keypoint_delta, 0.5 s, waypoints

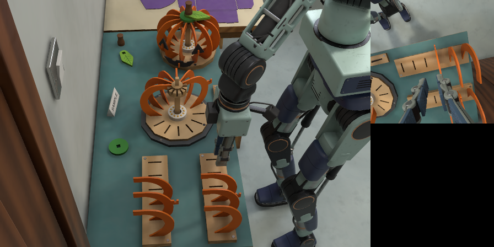R 90 855 635, -7 100 1, 10 2 -99, 20. Base. Camera 1848, 1 76 65, 100 -1 0

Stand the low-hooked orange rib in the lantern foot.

R503505479503501499500500499 B500500500
